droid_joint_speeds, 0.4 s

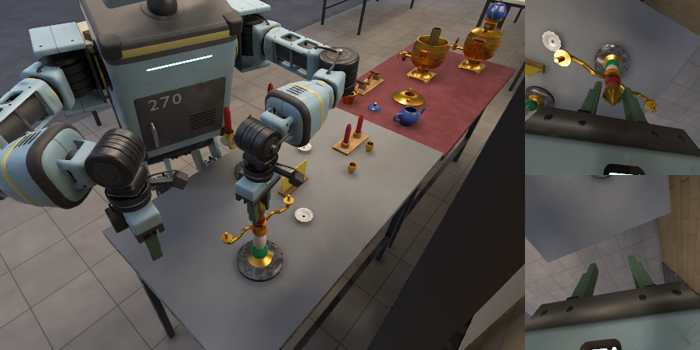R joints 103 43 -75 100 -93 102 -42, 497 -222 1042, 1 -1 -100, 99 14 1, 54. L joints 109 16 -95 90 90 -85 -80, 483 31 974, 1 0 -100, 44 -90 1, 38. Torso joints 467. Base. Camera 932 -219 1565, -64 37 -68, 50 87 0

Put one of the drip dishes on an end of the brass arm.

[-0.01, 0.00, 0.00, 0.00, 0.00, 0.00, 0.00, 0.51, 0.03, -0.01, -0.04, -0.01, 0.02, 0.02, 2.00, 0.66, 0.001, 0.000, 0.000, 0.000]
